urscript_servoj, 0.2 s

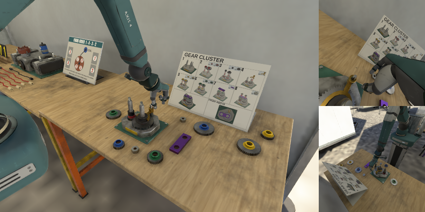R joints -2 45 114 -19 9, 607 43 116, 4 9 -100, 100 -8 3, 20, tips 15 22 124, 15 72 126, 7 43 74. Torso joints 763. Base. Camera 105 -408 529, 63 57 -53, 66 -75 -2
servoj([-0.0419, 0.7934, 1.9959, -0.3275, 0.1513])
rq_move(201)
set_thumb([0.015, 0.022, 0.124])
set_index([0.015, 0.072, 0.126])
set_middle([0.007, 0.043, 0.074])
set_torso([0.763])
set_base([0.000, 0.000, 0.0000])

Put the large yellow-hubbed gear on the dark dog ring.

servoj([-0.0414, 0.7935, 1.9959, -0.3278, 0.1499])
rq_move(200)
set_index([0.015, 0.073, 0.126])
set_middle([0.006, 0.043, 0.074])
set_base([0.000, 0.000, -0.0001])
